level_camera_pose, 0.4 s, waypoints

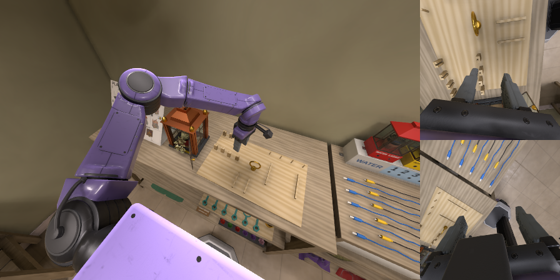R 611 293 82, 1 100 0, 32 0 -95, 94. L 138 503 391, -1 100 0, -73 -1 -69, 45. Base. Head 26 50. Camera 692, 0 77 64, 100 0 0
R653573271501600500532500405094 L534626348499600500427499431045 B500500500 E500500

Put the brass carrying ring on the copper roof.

R653573271500600500532500405094 L559651342500600500451500413045
